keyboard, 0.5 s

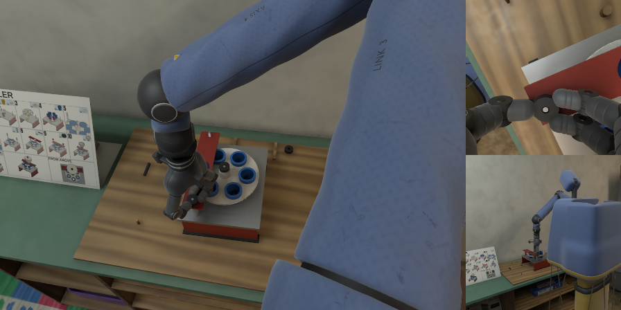R -132 736 418, 0 100 0, 58 0 81, 17, tips 0 -21 157, 15 19 158, -15 18 158. Camera 907, -3 79 61, 100 4 0

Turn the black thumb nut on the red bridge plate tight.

> a1 w3 e52 l1 x15 thumb 0 -1 2 index 0 0 1 middle 0 -1 1
